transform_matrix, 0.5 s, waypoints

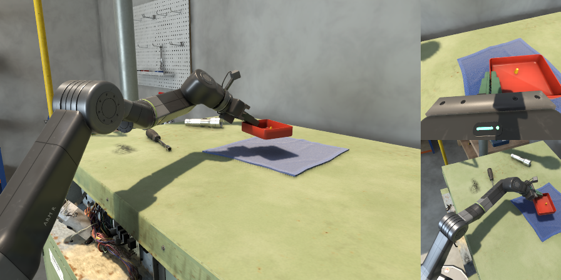R 491 730 1238, 71 45 -55, 53 -85 0, 2. Camera 470 -278 1437, -11 96 -25, 99 11 -1
matrix: 0.460 0.533 0.710 0.491 0.293 -0.846 0.446 0.730 0.838 0.003 -0.546 1.238; gripper: 0.002

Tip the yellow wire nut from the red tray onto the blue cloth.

matrix: 0.582 0.289 0.760 0.492 -0.204 -0.853 0.480 0.730 0.787 -0.434 -0.438 1.275; gripper: 0.000
